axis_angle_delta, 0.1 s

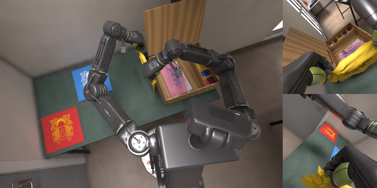R 360 122 349, 2 0 -100, -24 97 0, 0, tips 15 39 122, 21 46 124, 4 44 124, -13 47 121, -28 49 110. L 537 167 353, 0 1 -100, -20 98 1, 0, tips 16 -61 117, 21 -65 124, 4 -56 123, -12 -60 122, -28 -62 109. Base. Camera -6 190 1194, 32 -1 -95, -13 -99 -3

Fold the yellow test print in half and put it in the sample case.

right position: 0.1 0.0 -0.1; rotation: -0.64 0.72 -0.26 0.1; thumb: 0.4 2.6 -1.3; index: -0.3 -1.8 -0.9; middle: 0.1 -0.7 -0.4; ring: 0.0 0.0 0.0; little: 0.0 0.0 0.0
left position: 0.1 0.0 -0.1; rotation: -0.82 0.58 0.04 0.1; thumb: 0.3 -1.4 -0.9; index: -0.1 1.5 -0.5; middle: 0.1 0.3 -0.2; ring: 0.0 -0.1 0.0; little: 0.0 0.0 0.0
base: -1.1 -1.5 0.0
